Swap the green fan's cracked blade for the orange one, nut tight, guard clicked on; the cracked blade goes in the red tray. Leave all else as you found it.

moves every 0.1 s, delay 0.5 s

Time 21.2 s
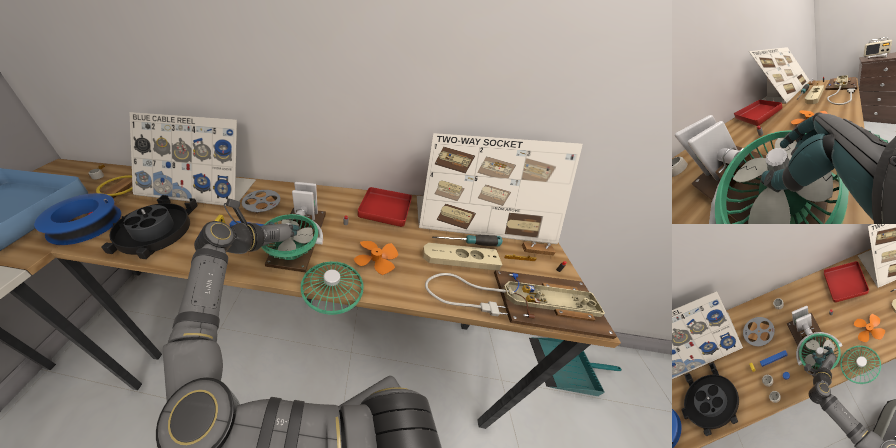C540 R467622395505557582600500493023t513514605i513563606m505537562e457608282

Rt500505500
Rt500501499i500496499
Rt502522493i504474491m500500499
Rt505541478i508457475m500500497
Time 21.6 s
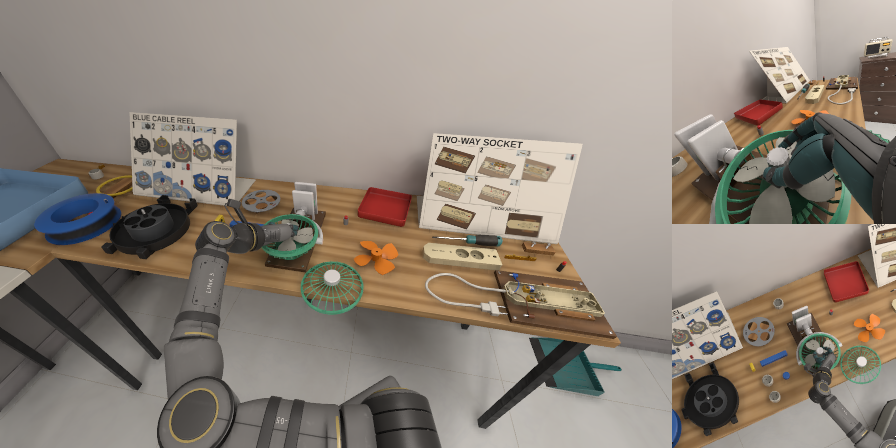C540 R467622395505557582600500493016t513519605i512558606m506537562e457608282

Rt509550463i512451459
Rt509550463m500500497
Ri511451458m500500497
Rt509547465i512450458
Rt509545466m500500497
R504499499500500500500
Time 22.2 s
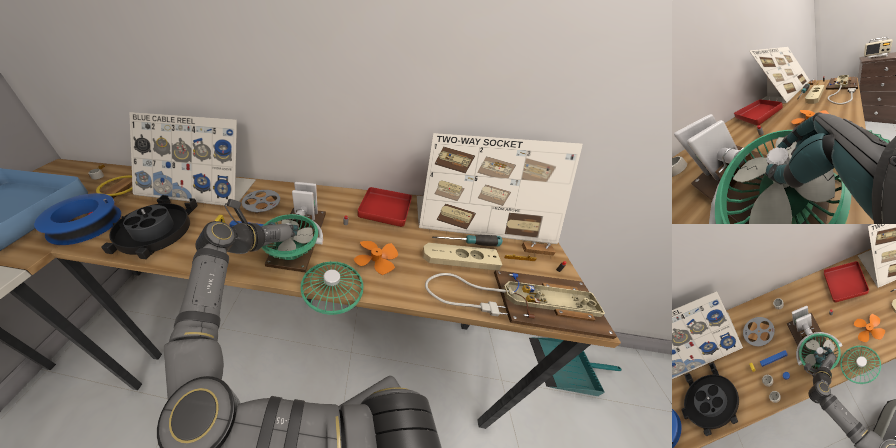C540 R467622395505557582600500493011t512523604i513557605m506537560e457608282

R504499499500493500500
R505499499500485500500m500500498
R506499500500479500500
R507499500500476500500
R507499500500475500500i513448461m500501498
